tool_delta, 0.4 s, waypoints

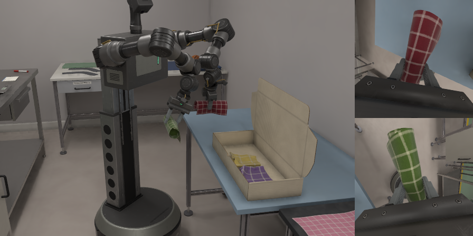R -33 601 1602, -42 90 -11, -88 -44 -18, 45. L 171 600 1894, -4 90 44, 19 44 -88, 45. Base. Camera 776, 0 34 94, 100 1 0

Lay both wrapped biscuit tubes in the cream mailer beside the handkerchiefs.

R500500499500500500496 L500500500500500500495 B500500487
